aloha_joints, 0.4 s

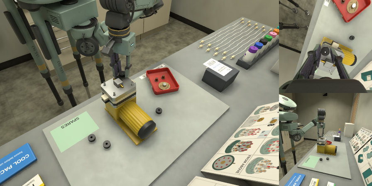R joints -46 119 59 109 51 106 2, 563 -127 181, 0 0 -100, 98 18 0, 30. Torso joints 600. Base. Camera 879 -473 574, -38 56 -74, 81 58 2
[-0.802, 2.076, 1.025, 1.907, 0.888, 1.843, 0.041, 0.25, 0.600, 0.000, 0.000, 0.000]

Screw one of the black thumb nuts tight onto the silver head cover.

[-0.705, 1.944, 0.950, 1.909, 0.967, 1.971, 0.461, 0.16, 0.599, 0.000, 0.000, 0.000]
